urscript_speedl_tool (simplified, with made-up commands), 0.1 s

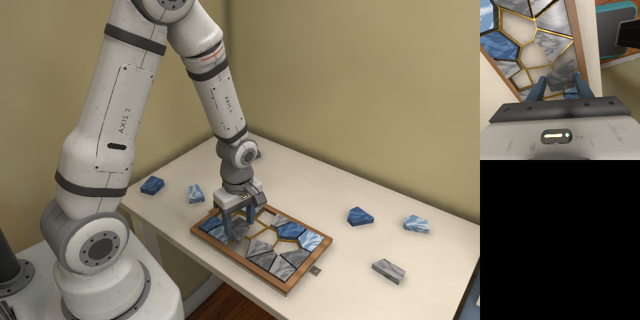R -19 669 680, 0 100 1, -80 0 -60, 56. Camera 729, -1 57 82, 100 3 0

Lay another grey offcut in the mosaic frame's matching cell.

speedl(in_tool([0.048, 0.038, 0.016, -0.01, 0.02, -0.55]), a=5)
rq_move(146)
